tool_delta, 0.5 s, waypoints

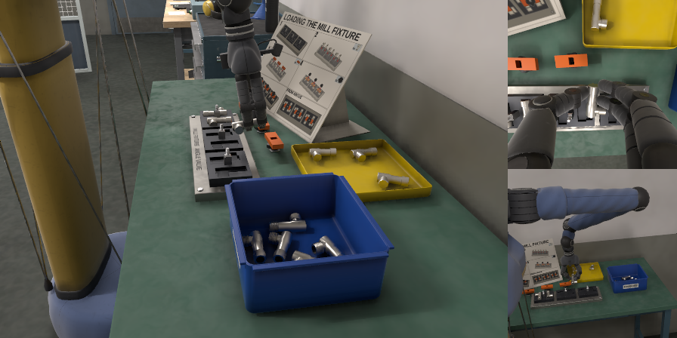R 1 349 890, 15 99 -3, 11 -4 -99, 13, tips 0 -17 176, 15 19 177, -15 19 178. Base. Camera 456, 0 47 88, 100 0 0

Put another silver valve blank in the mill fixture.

R451477501500502493487t500521490i500482493m500482493 B500500500
